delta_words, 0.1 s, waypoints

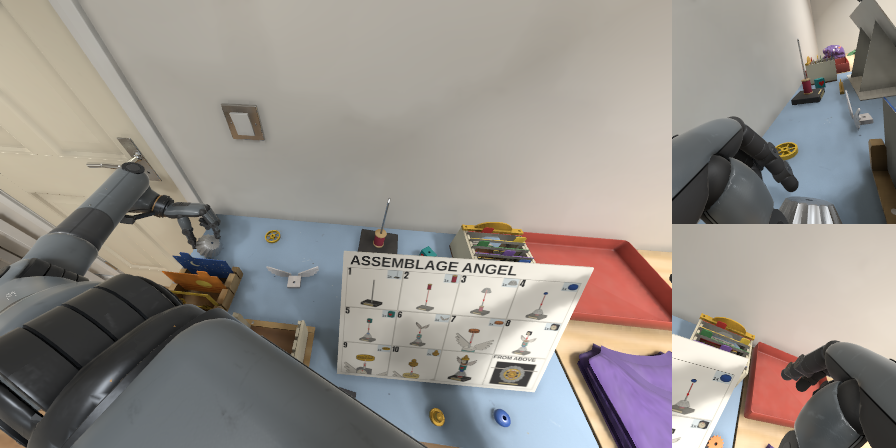R 438 267 81, 0 100 0, 48 0 88, 96, tips 17 -13 122, 29 106 123, 6 107 125, -18 107 121. L -377 541 418, 41 86 -31, -88 28 -38, 49, tips 17 13 122, 25 -61 126, 6 -44 75, -13 -40 67. Base. Head 29 49. Camera 597, 0 76 65, 100 0 0

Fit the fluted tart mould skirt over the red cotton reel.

R right 1 down 1 near 1 L right 41 up 29 near 3 tipaway 0 close 1t500500500i500502499m500500500r500500500 B500500500 E499500
